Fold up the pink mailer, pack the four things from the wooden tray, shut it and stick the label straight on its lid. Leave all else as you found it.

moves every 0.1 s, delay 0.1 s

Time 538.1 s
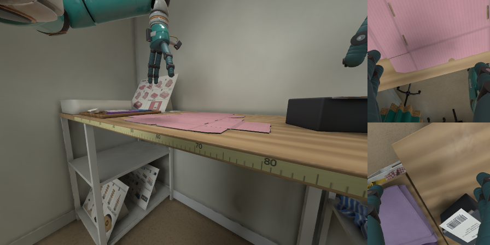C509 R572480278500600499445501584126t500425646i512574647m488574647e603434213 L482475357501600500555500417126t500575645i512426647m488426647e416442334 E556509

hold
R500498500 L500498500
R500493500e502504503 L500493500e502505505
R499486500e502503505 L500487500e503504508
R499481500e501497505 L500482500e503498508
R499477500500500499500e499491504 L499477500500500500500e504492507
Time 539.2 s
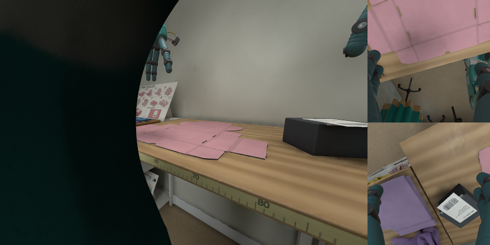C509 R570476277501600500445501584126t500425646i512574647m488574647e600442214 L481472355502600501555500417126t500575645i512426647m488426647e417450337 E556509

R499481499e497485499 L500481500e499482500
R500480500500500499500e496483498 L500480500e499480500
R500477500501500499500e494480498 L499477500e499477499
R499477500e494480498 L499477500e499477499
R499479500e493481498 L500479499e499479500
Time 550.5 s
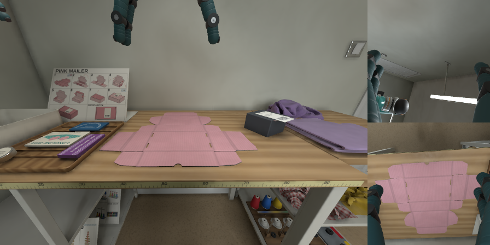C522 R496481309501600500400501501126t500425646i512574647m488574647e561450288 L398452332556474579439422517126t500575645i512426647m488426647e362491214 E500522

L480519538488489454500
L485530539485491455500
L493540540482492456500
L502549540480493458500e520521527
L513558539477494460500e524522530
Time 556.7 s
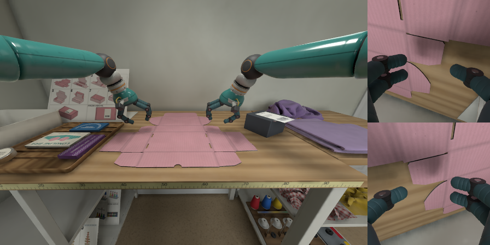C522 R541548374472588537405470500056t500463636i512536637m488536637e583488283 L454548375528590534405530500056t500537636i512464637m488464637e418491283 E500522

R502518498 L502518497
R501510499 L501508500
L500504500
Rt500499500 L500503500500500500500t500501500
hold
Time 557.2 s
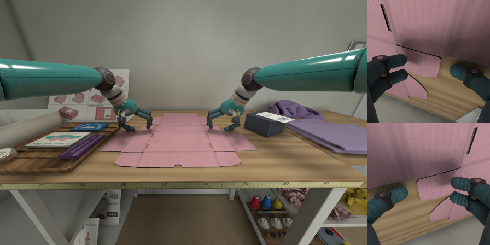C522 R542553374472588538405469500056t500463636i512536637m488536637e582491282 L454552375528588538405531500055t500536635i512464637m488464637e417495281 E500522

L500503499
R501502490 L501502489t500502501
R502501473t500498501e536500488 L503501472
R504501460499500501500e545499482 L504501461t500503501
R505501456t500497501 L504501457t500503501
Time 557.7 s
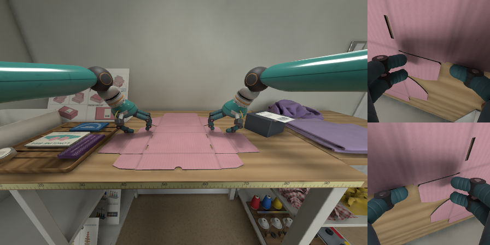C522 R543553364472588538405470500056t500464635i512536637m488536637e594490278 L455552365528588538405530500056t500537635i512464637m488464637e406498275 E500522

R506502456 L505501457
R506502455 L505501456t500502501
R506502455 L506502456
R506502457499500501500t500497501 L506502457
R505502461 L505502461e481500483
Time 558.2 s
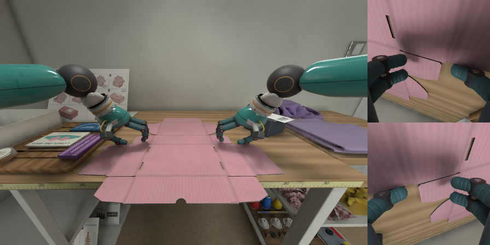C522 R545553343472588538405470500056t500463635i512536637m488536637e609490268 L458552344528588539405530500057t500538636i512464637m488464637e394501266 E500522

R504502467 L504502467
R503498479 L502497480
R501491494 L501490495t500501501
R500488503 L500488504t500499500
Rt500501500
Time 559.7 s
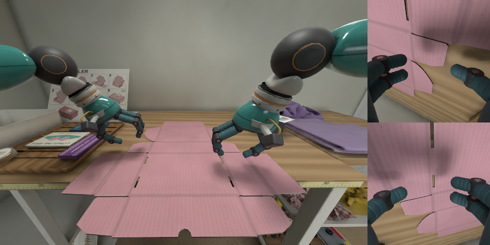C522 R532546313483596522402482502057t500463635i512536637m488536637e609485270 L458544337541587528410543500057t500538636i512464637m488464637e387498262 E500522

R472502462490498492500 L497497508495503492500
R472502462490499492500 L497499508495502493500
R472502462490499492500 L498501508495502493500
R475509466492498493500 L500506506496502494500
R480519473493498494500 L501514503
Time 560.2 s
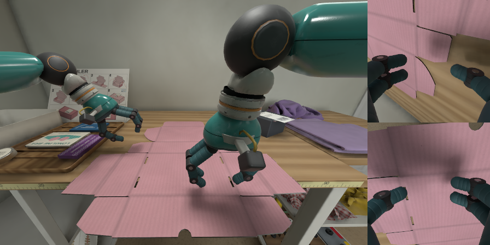C522 R518548293497600504400497501057t500463635i512536637m488536637e593489279 L457544341554582519416555500057t500538636i512464637m488464637e391499264 E500522

R487524483495499496500 L502514501499500499500
R495524492
R499518498 L501503500
L502506499
R500502501 L507506500
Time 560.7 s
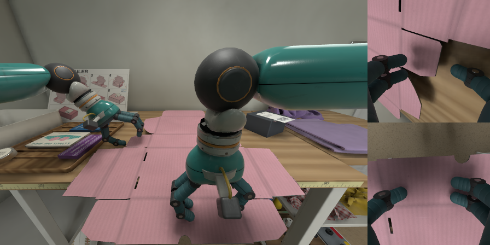C522 R514558288500600500400500500057t500463635i512536637m488536637e587495279 L458548341555582518417556500057t500538636i512464637m488464637e392502264 E500522

L514503501
L520500501
L523500500
R502491506 L517500500
R503477515 L507500500
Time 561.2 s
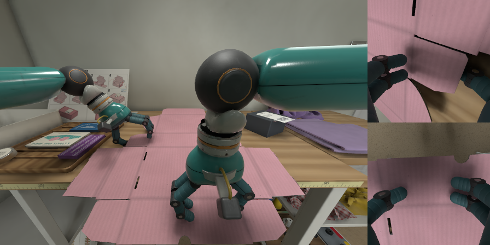C522 R515557289500600500400500500057t500463635i512536637m488537637e588494279 L467549341554582518417555500057t500538636i512464637m488464637e397503267 E500522

R505475527
R508486537
R510495543 Lt500499499
R509498544
R508503542
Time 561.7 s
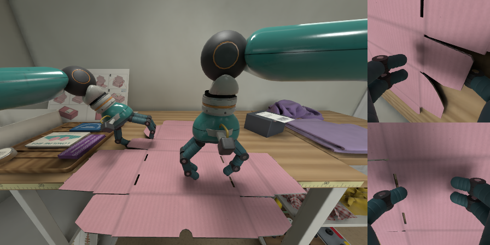C522 R519549306500600499400500500057t500463635i512536637m488537637e588488281 L468549341555582518417556500057t500538636i512464637m488464637e397503267 E500522

R507511538501500500500
R505516527
R502516512
R500511502
hold
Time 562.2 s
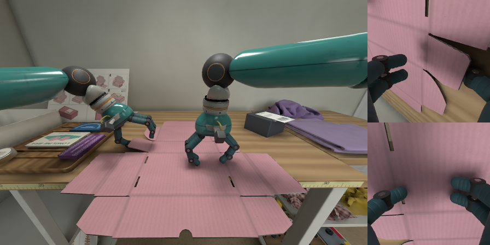C522 R521555320500600500400500500056t500463635i512536637m488537637e584489282 L468549341555582518417555500056t500537635i512464637m488464637e397503267 E500522

hold
Rt500500501
hold
hold
Rt500500502 L503494500497502501500
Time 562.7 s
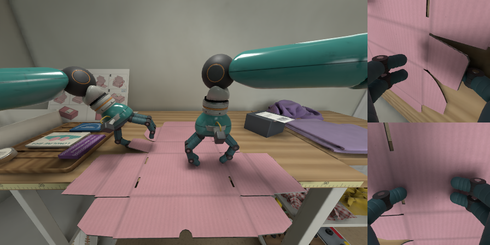C522 R521555320500600500400500500057t500462635i512536636m488537637e584489282 L468549341555582518417556500057t500538635i512464637m488464637e397503267 E500522

L509487500494504503500
Ri500501501 L515482501491505504500
L520482501490506505500
L524485501493505504500t500499501
L526489501
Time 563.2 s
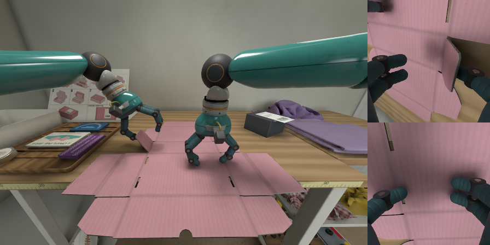C522 R521555320500600500400500500057t500463635i512536637m488537637e584489282 L476541341550587501413550500057t500538636i512464637m488464637e407496277 E500522

L526494501499500500500t500499500
L526500501
L524507501
Rt500499502 L522511501
L520515501t500498500
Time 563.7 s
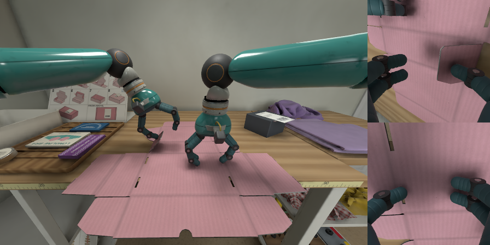C522 R521555320501600500400501500057t500463635i512536637m488537637e584489282 L488542341550587500413550500057t500538636i512464637m488464637e415496280 E500522

L517521501
L512519501t500499500
Ri500501500 L506509501
L501492501t500501500
L500475501e494486505
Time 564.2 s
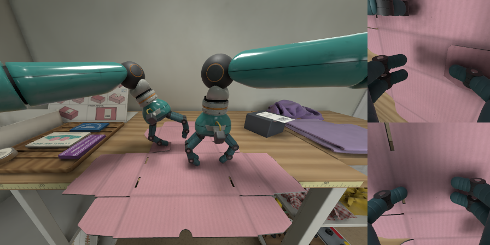C522 R521555321501600500400501500057t500463636i512536637m488537637e584489282 L494547341550587500413550500055t500536635i512464637m488464637e421499281 E500522

Re502499500 L496460501t500501500
L490456501
L490467501
L495485501
hold
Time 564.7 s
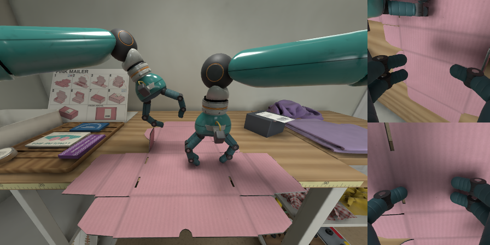C522 R521555321501600500400501500057t500463636i512537637m488537637e584488283 L491530341550587501413550500056t500537635i512464637m488464637e417491282 E500522

hold
hold
Rt500498502
hold
Rt500498501 L501501501
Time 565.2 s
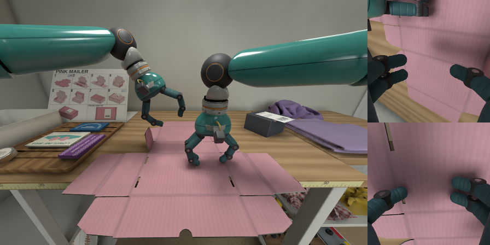C522 R521555320501600500400501500057t500463636i512537637m488537637e584488283 L491530341550587501413550500056t500537635i512464637m488464637e416491282 E500522

hold
hold
R503503500 L500500497
R513493502500500502500 L498503478
R525482505501501505500t500497502 L497507457500500501500
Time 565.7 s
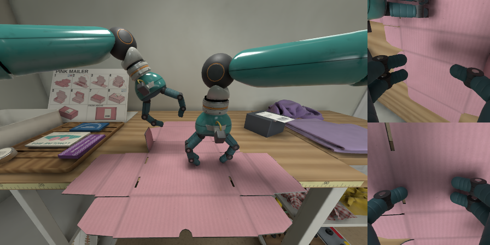C522 R523554321500600500400500500058t500462636i512537637m488537637e586487282 L491531337550587501413550500056t500537635i512464637m488464637e414492281 E500522

R529479512503501512500t500499500 L498510447500500505500
R530484519504501517500t500501499i500499500 L500513446499500510500
R529490523505501520500 L502517448499500515500
R528492525506502521500 L503520450499501520500
R527493526506502521500 L503521450499501522500
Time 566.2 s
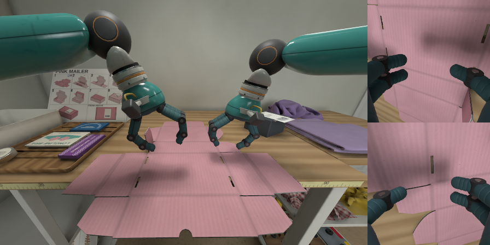C522 R538545331470595509405470501057t500462636i512536637m488537637e606487271 L490539309529596501404529500056t500537635i512464637m488464637e406495277 E500522

R526495525505502521500 L503522451499500522500
R520506520505502518500 L503528458499500518500
R514515516504501513500 L502533467499500514500
R506513509502500507500 L500532481499500508500
R501505503 L500525494499500503500
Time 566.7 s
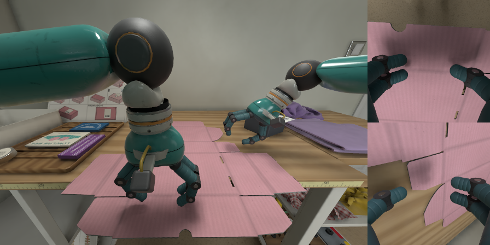C522 R547547341445582517417444500057t500462636i512536637m488537637e611494264 L491554289500600501400500499056t500537635i512464637m488464637e416500279 E500522

R499505500 L500514499
R497508499 L500507500m500499500
R490506499 L500502500
R482502500
R478500500
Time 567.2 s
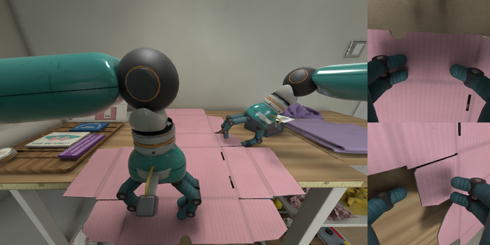C522 R544550341445582517417444500057t500462636i512536637m488537637e610496265 L491557289500600500400500499056t500537635i512464637m488464636e417502278 E500522

R479499499 L500498502m500498500
R487500499 L498485509
R495500500 L495474520
L493479531
L491490540m500501500
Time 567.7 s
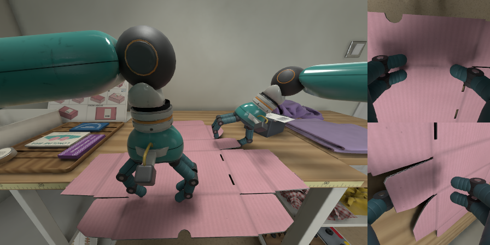C522 R537549341445582517417444500057t500462636i512536637m488537637e607496267 L489550295500600500400500499057t500537635i512464637m488463636e416498280 E500522

L490497544
Rt500501500 L490500543
L491507540
L493513535
L496516521
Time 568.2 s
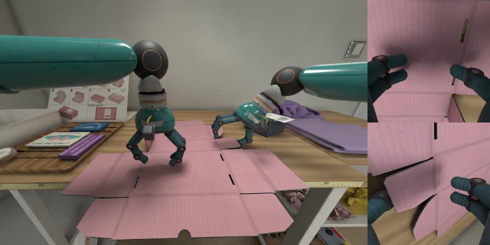C522 R537549341445582517417444500057t500462636i512536637m488537637e607496267 L484552319500600499400500499056t500537635i512464637m488463636e419493282 E500522

L499514507
Rt500500499 L500509500
Li500499500
Rt500501499 Lt500501501
hold
R500499500
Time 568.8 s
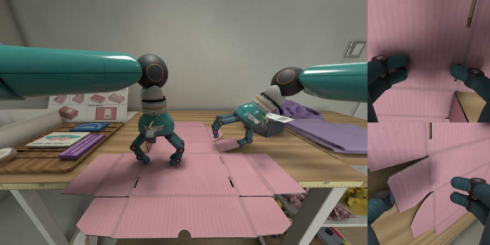C522 R537550341445582517417444500057t500462635i512536637m488537637e607497267 L484555321500600500400500500056t500537635i512464636m488464636e420494282 E500522

R496492499496498498500e495490508
R490485499492496496500 Lm500500501
R483481500491494495500 L499504499500500500500i500499501
R479483500491494495500 Li500498501
R475486500494497497500 Lt500502502
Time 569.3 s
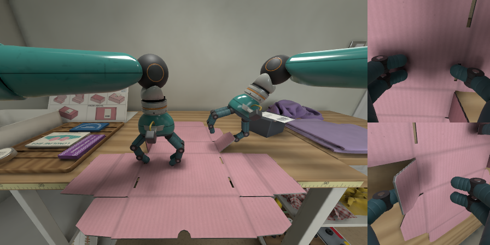C522 R532544340449586504414449500057t500462635i512536637m488537637e602492273 L484555321500600501400500500056t500537635i512464636m488464636e420494282 E500522

R474491500t500502500
R474497499
R474502500
R475508500 Lm500499500
R478513500
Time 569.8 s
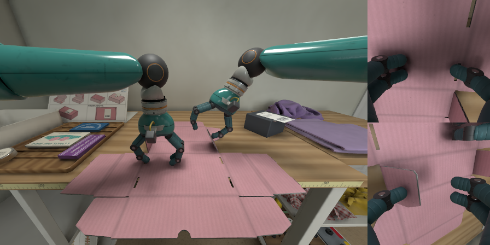C522 R518541340450587500413450501057t500463635i512536637m488537637e591490279 L484554321499600501400499500056t500537636i512464637m488464637e420494282 E500522

R482519500
R485521501
R491515501t500500501 Lt500503501
R496503501
R499485500e504490503
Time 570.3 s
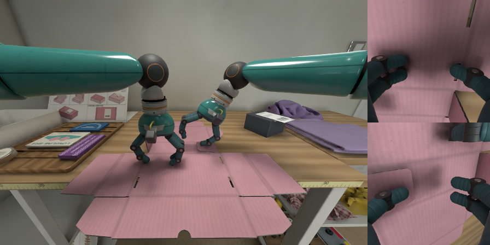C522 R511549340450587500413450501054t500465635i512536637m488537637e584494281 L484554321499600501400499500056t500537636i512464637m488463637e420494282 E500522

R501468500t500498501e508482504 Le498499500
R507457501e511478503
R511458501t500499500
R508474501
R502491500 Lt500504501
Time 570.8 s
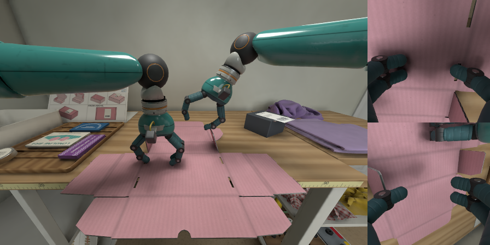C522 R514531340450587501413450500057t500463636i512536637m488537637e589485282 L484555321500600501400500500057t500537635i512464637m488463637e420493283 E500522

hold
hold
hold
Lt500503502i500498501
hold
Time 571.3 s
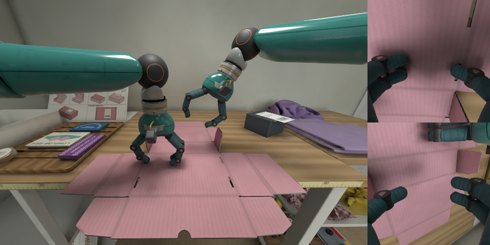C522 R513531340450587500413450501057t500462636i512536637m488537637e589485282 L484554321500600501400500500057t500537635i512464637m488463637e420493283 E500522

hold
R505501480 L499496499t500506505i500491509m500494508
R509501460 L500489500t500517510i500486511m500491509
R511501451499502500500 L506486505t500521508i500471508m500480508
R510502450499506500500 L510488510t500517504m500482503
R508507452498513500500e533499478 L507494508t500509501i500491500m500488501
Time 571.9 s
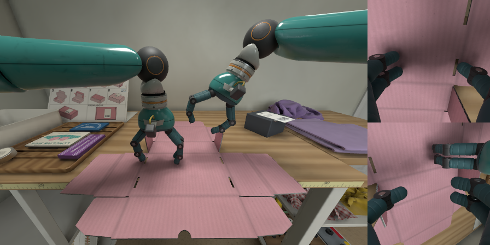C522 R517531323451587502413451503057t500462636i512536637m488537637e604487273 L485550323500600500400500500095t500556645i512441648m488448646e422491284 E500522

R505510455498519499500e527499480 L502498503i500502499
R502512459498523498500e518502485
R500512463497524497500
R500512466497525498500
R500512467497525498500
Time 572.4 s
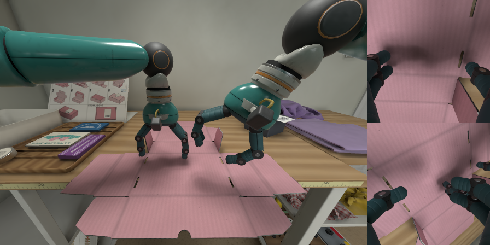C522 R519536301458589518419455537057t500462636i512536637m488537637e613488266 L487549324500600500400500500105t500562645i512440647m488440647e423490284 E500522

R500512467497525498500
R499512467498525497500
R499515467498525497500
R499520470498524498500
R500531478498519498500
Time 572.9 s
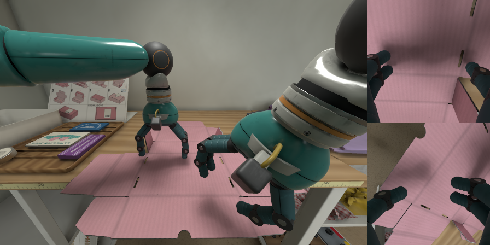C522 R519544284474591532443459572057t500462636i512536637m488537637e607501265 L486549324500600500400500500105t500562645i512440647m488440647e423490284 E500522

R500539488499511498500
R500531498500505499500
R500516506 L500502500
R500505516 L500508500
R500502521 L500515500
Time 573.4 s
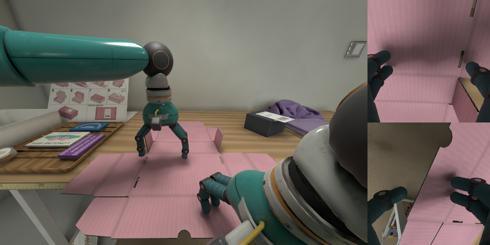C522 R519557281481592534454461580057t500462636i512536637m488537637e604509262 L487549324500600500400500500105t500562645i512440647m488440647e423490284 E500522

R500500516 L500515500
R500498506 L500512500
R500492500e501493505 L499512500500500501500t500499500
R500483501
R500475506t500500499 Lm500498500
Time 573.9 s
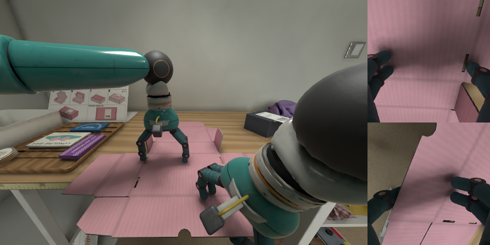C522 R519555287481592534454461580057t500462636i512536637m488537637e604506265 L487553324501600501400501500106t500563645i512440646m488441646e423493284 E500522

R500470511t500501499 Lt500498501
R500470518 Lt500497501
R500474524 Li500499501
R500480530t500505498
R500487534t500506498 Lt500497502i500499501
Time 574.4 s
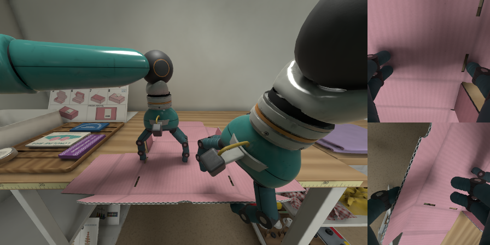C522 R519543293480592534454461580061t500458636i512536637m488537637e604499269 L487552325501600501400501499106t500563645i512440646m488440646e423492284 E500522

R500496534t500507498 L499512499m500498501
R499503533t500507498
R499510529t500507499 Lt500497501
R500514525t500507499 Lm500499500
R500515519t500508499 Lt500496501
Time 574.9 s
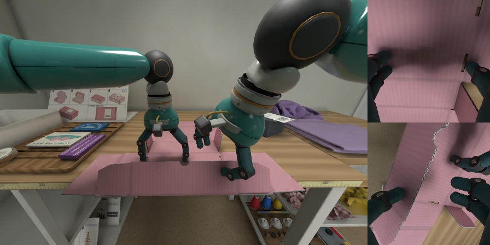C522 R519542308481592533454461580059t500460635i512536637m488537637e602496272 L487552325500600501400500499106t500562646i512440647m488439647e424492284 E500522

R500513513
R500511510
R499508506502498501500t500505502 Lm500501500
R501500497504490502500
R504492485506482504500t500504503
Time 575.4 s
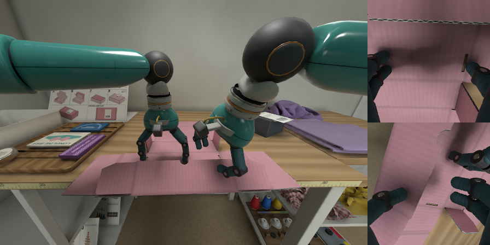C521 R519545312480592533452462579055t500464633i512536637m488537637e603496271 L487552325500600501400500499107t500563646i512439646m488438647e424492285 E500522

R511490475507477506500t500503503e538488476 Lt500495501
R517490468507474507500t500500502 Lm500502500
R522496466506474507500t500498501 Li500501501
R525502468504474507500t500497501
R527506474503475507500t500497500 Lt500494500m500502500
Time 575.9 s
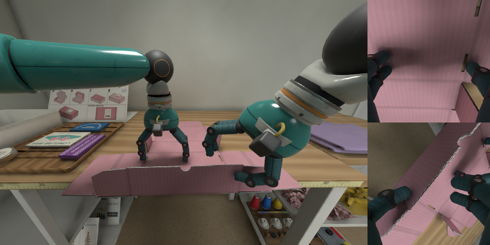C522 R526540296457585529428448547053t500466637i512536637m488537637e624488253 L487552325500600501400500499107t500563646i512439646m488439646e424492284 E500522

R526506481503478507500t500497499 Lm500502500
R517504491502487504500
R506502498t500498499 Lt500494501i500502501
hold
hold
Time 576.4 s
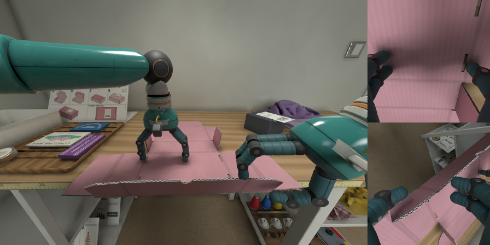C522 R535542288444581519423441525057t500463636i512536637m488537637e632482244 L487552325501600501400501499106t500562645i512438646m488440646e423492284 E500522

Lt500493502i500503501
hold
R501501502 Lm500501501
R501501503 Li500503501
hold
Lt500492502
Li500504501
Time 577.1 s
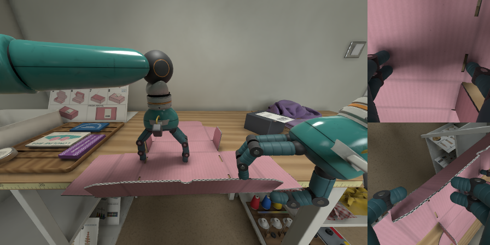C522 R535542289444581519423441525057t500462636i512536637m488537637e632482244 L487552325500600501400500499106t500562645i512438646m488440646e423492284 E500522

hold
R502499497500494501500 Lt500492502
R505496490500486503500
R508495495501482503500 Li500505501
R509498509501484502500
R506500521500486500500 Lt500491502
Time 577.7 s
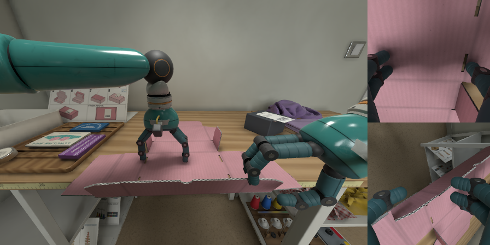C522 R537541286440579509422439512057t500462636i512536637m488537637e633479242 L487552325500600501400500499106t500562646i512439646m488440647e424492284 E500522

R500501525500487500500
R495501524500487500500
R491501521500487499500 Li500505502
R486500517500487499500 Lt500491501
R481501513500487500500t500501500 Li500506502
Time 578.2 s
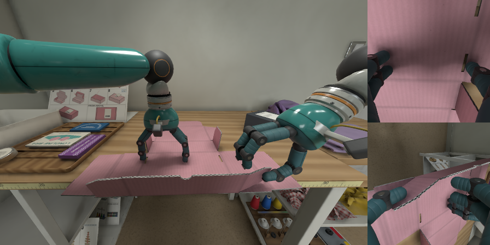C522 R535540297439579492422439490058t500462635i512536637m488537637e624485254 L487552325500600501400500499106t500562646i512439647m488440647e423492284 E500522

R479501510500487500500
R477501505500487500500 Lt500491501
R477501500500487500500e479503521
R478501495500487500500 Li500507501
R481501491500487500500 Lm500500501
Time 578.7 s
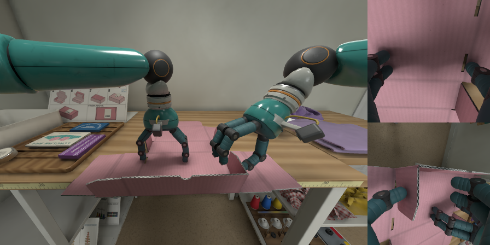C522 R525540300442579479426438473057t500462635i512536637m488537637e615488264 L487552325500600501400500499106t500562645i512438647m488440647e423492284 E500522

R483501487500487500500t500502500 Lt500490502
R485501484500488500500 Li500507501
R489501482500488500500 Li500507501
R494497488500490500500
R499491502
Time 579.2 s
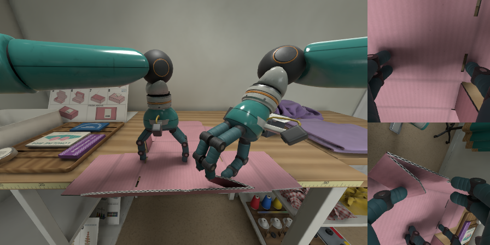C522 R516540291450579465436438455056t500463636i512536637m488537637e607490271 L487552325500600501400500499105t500562646i512440647m488439647e423492284 E500522

R502481511
R504472512 Lt500490501
R504474509
R502487505t500499500 Lm500501500
Li500505501
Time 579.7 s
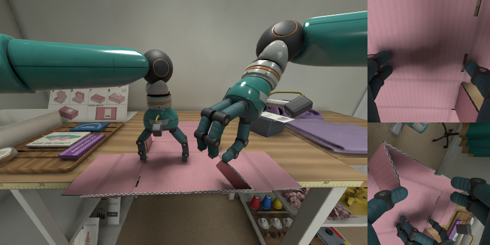C522 R518529295450579464437439453056t500463636i512536637m488537637e606485273 L487552325501600501400501499105t500561645i512440647m488439647e423492284 E500522

hold
hold
hold
Lm500501500
Lt500491502i500505502
